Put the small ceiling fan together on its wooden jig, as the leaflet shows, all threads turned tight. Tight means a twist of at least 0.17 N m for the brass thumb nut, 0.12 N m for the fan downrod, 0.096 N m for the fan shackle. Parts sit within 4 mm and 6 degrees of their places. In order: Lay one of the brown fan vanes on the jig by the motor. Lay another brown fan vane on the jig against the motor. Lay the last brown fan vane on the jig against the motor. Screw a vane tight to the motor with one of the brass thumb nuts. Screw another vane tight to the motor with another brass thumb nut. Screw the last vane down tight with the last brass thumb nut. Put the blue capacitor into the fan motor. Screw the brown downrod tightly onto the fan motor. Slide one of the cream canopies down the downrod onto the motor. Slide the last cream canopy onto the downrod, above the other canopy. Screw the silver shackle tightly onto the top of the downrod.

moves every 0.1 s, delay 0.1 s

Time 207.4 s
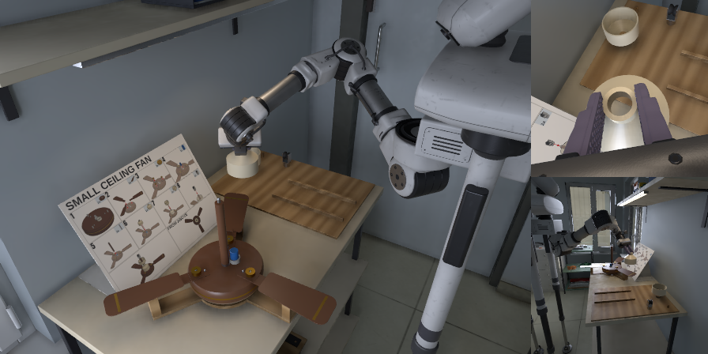C533 R479639498494567574600500508030e551580511

R492468443500480500500e484500492
R492469443500480500500e483497488
R492469443500480500500e485490483
R493468442500480500500
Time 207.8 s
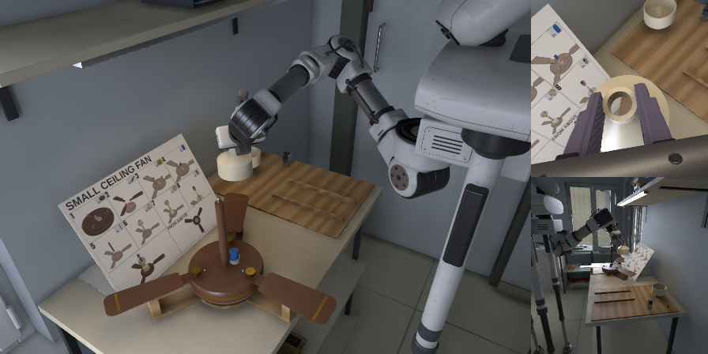C533 R475625475472567569593500537030e545577507

R493468442500480500500
R493468442500480500500
R493469442500480500500e482493478
R494475443500480500500e479499479
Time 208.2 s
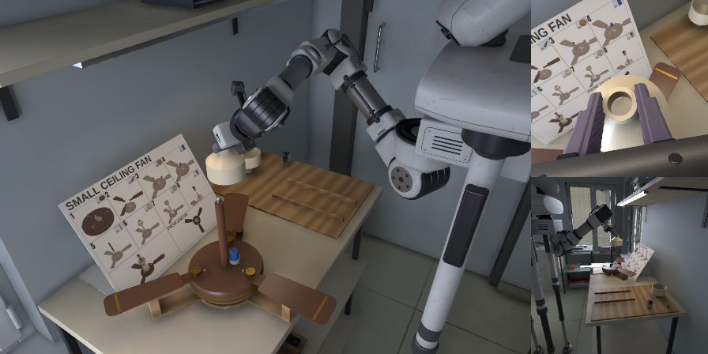C533 R471611450454567559578500562030e539571498

R494496453500483500500e479504484
R495518466500488500500
R497534482500494500500
R499540494
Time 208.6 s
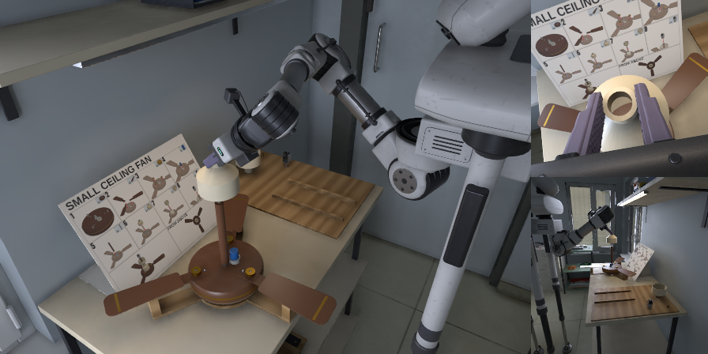C533 R468612432443567548563500577030e530572491

R500542499
R500541501
R500534500
R500525500
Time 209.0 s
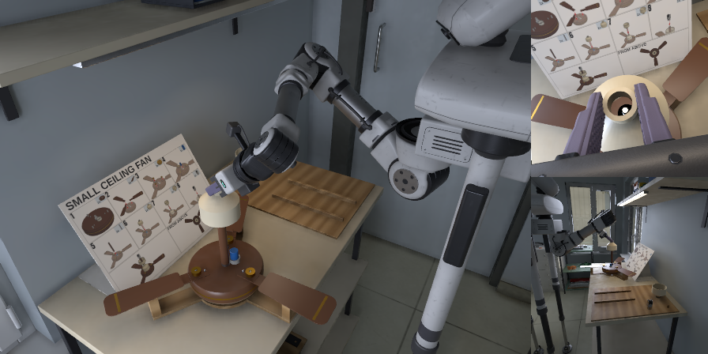C533 R468629432442567547563500578030e526577490

R500513500
hold
hold
hold
R500501501
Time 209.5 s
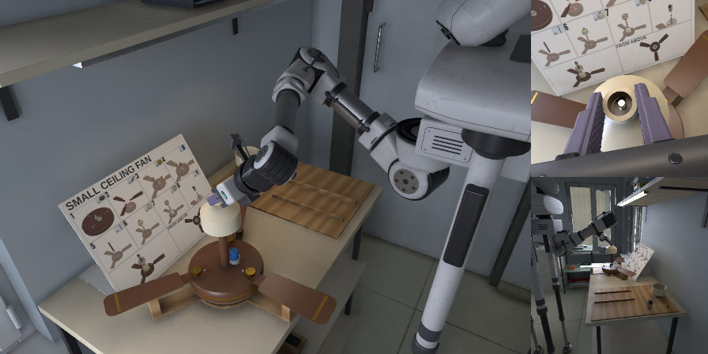C533 R468634432442567547563500578030e524579490

R499503502
R499505502
R500505501
R500503500
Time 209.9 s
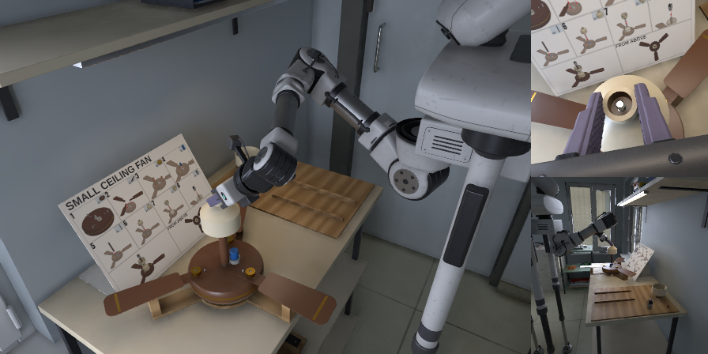C533 R468636432442567547563500578030e524580491

hold
hold
R500500500
R500502500
R500512500
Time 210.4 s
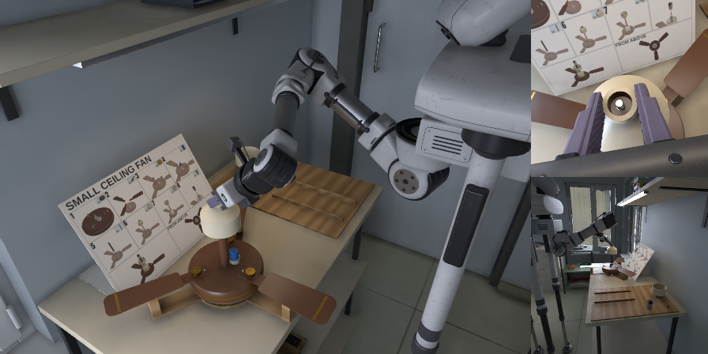C533 R468636432442567547563500578030e523580491

R500523500
R500533500
R500539500
R499542500
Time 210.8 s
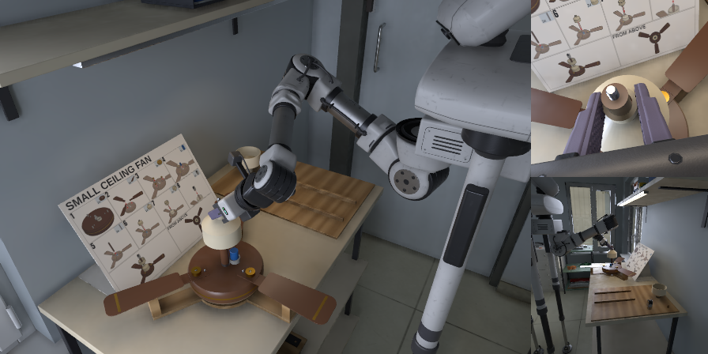C533 R468649432442567547563500578030e519586490

R499541500
R500536501
R500530501
R499522501
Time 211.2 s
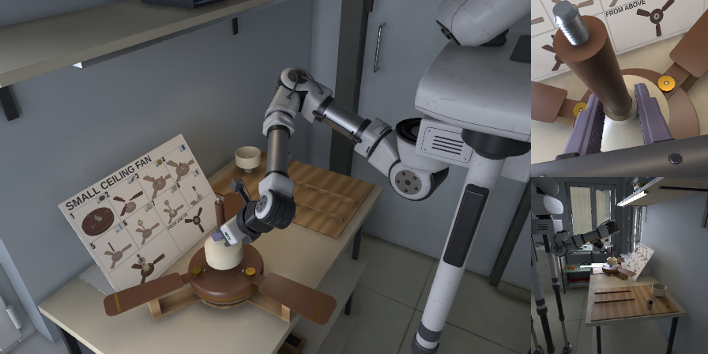C533 R468665432442567547563500578030e514593488

R499515500
R499508500
hold
hold
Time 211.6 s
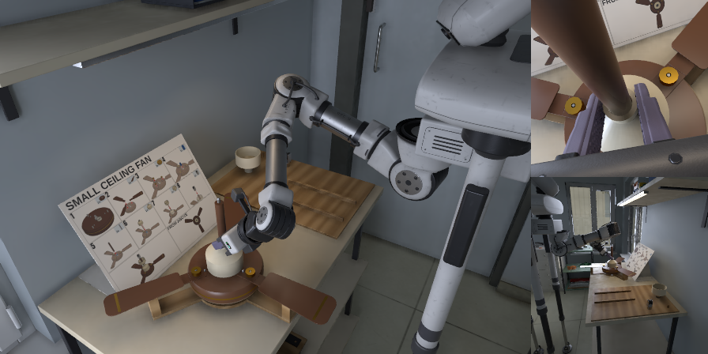C533 R468668432442567547563500578030e513596488

R499501501500500500516
hold
hold
hold
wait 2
